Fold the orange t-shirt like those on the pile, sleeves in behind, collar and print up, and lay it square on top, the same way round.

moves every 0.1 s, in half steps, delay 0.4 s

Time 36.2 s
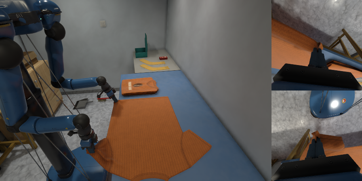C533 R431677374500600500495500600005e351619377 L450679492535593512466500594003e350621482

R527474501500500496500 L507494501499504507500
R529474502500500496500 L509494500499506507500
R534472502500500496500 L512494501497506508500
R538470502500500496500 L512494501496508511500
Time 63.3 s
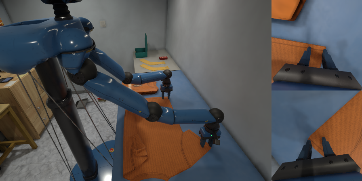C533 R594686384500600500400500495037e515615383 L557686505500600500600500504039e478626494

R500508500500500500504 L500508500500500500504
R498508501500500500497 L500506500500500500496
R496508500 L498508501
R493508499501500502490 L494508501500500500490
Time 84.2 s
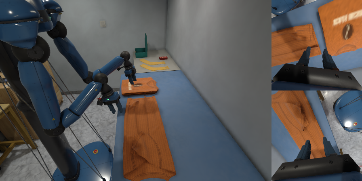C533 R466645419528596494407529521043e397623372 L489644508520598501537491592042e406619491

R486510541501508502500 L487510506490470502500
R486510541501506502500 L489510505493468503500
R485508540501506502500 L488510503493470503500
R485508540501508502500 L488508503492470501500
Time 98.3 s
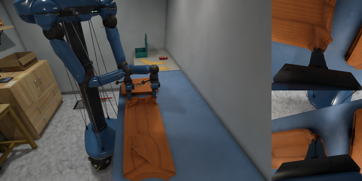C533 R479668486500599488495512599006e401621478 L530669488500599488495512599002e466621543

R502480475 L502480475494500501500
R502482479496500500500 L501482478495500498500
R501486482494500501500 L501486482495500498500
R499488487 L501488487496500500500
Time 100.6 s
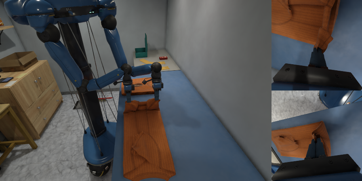C533 R481655452500597476495524597006e404620454 L531655454501597475495525597002e471619515

B538460500
B537461500
B537461500
B536462500
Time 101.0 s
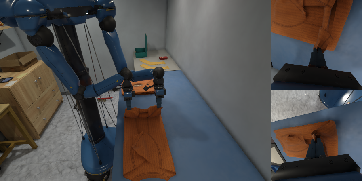C533 R482655429500597476495524597006e406620431 L532655432501597475495525597002e472619492

B534464501
B532467500
B530470500
B526473500
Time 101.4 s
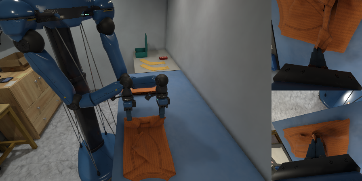C533 R483655408500597476495524597006e406620413 L533655411501597475495525597002e473619474

B522477500
L499498503 B518481500
B514485500
R499498503 B510489500
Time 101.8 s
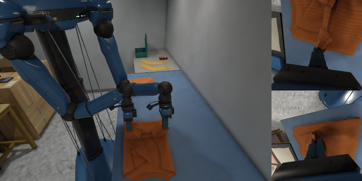C533 R484655385500597476495524597006e408620388 L535655388501597476495525597002e475619450

B505495500
hold
hold
hold
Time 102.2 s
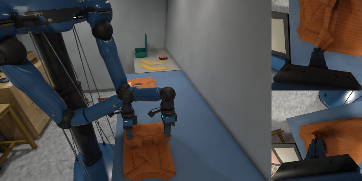C533 R485655375500597476495524597006e408620380 L535655378501597475495525597002e475619441

hold
hold
hold
hold
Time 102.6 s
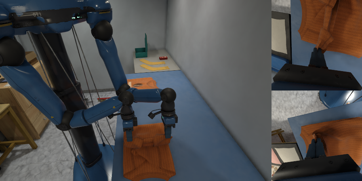C533 R485655374500597476495524597006e408620379 L535655377501597475495525597002e475619440

hold
hold
R500508496502500499500 L500506496502500499500
R499516487506500499500 L499516487506500499500
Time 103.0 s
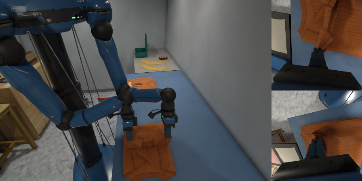C533 R485655373500597476495524597006e408620379 L535655376501597475495525597002e475619440

R497522484509500500500 L498522481509500500500
R498526481511500500500 L499524478509500500500
R498532477511502500500 L500530476512500501500
R499536474513502501500 L500534471515500500500
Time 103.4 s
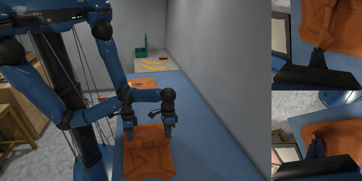C533 R485656373501597477495523597006e408620378 L535656376501597476495524597002e475619439

R501538469518500501500 L499538468518500501500
R501540464520500500500 L500540465518500501500
R501540464520500500500 L501538464520500500500
R500536467520500500500 L503534468520500500500
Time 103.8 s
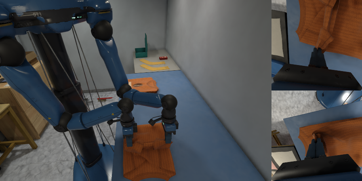C533 R484662368500599485496515599006e406621375 L535662371500599485495515599002e478617433

R501528473518500501500 L502528475518500501500
R502522479515500500500 L500522480515500500500
R502516486511500500500 L500516485511500500500
R500512489509500500500 L500512489509500500500
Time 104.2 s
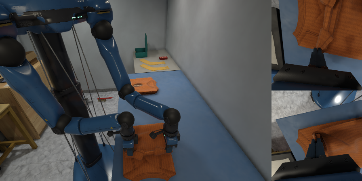C533 R485670362500600498495502600006e406621373 L535670364500600498495502600002e482613425

R499510492507500501500 L500510491507500501500
R499508494506500499500 L501506493507500501500
R500504496504500500500
hold
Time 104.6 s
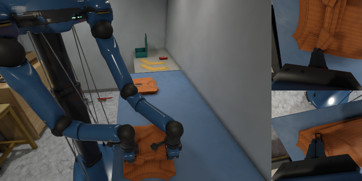C533 R485676357500600510495490599006e407620370 L535676359500600510495490599002e486607416

L498500501
hold
hold
R498502501504500500500 L499502498502502499500
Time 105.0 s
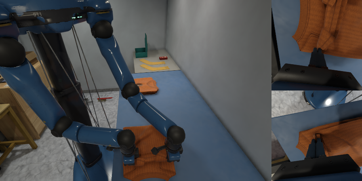C533 R485677355499599515496485599006e409620368 L536677358499599515495485599002e488603412

R499506503509500500500 L499506498504502500500
R500508504513500501500 L501508497506500499500
R500510504516498502500 L501510497506500499500
R500510504513500501500 L499510498504500500500
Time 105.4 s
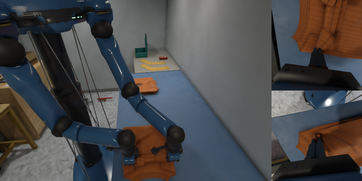C533 R485677356499599515496485599006e408620368 L535677358499599514495486599002e488603412

R500506504511500500500 L499506498504500500500
R500502504
hold
hold
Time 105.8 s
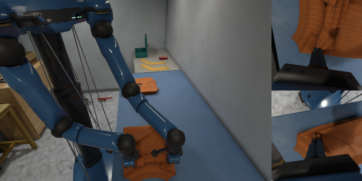C533 R485680357498597526495474597006e410619367 L535680357499598519496481598002e490600408

hold
hold
hold
R500500500502500499513 L500500500500500500517
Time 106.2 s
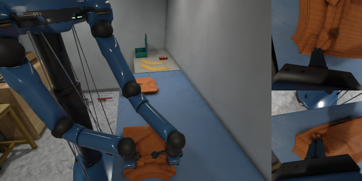C533 R485680357499596529495471596006e410619366 L535680357499598520496480598002e491599407

hold
R498500501500500500500
hold
hold
hold
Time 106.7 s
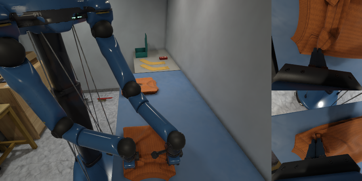C533 R485680357499596529495470595006e410619366 L535680357499598520496480598002e491599407

hold
R500500500
hold
hold
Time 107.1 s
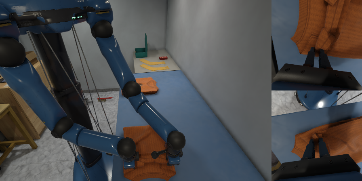C533 R485680357499596529495471595019e410619366 L535680357499598520496480598019e491599407

hold
R500500496498500501500 L500500496497500499500
R501500488494500501500 L500500491494500501500
R502502484491500500500 L501500488492500501500
R502502484491500500500 L502502486491500500500
R500502480489500500500 L501502482491500500500
R500502476487500499500 L501502478491500500500
R500504471484500498500 L503502472487500499500
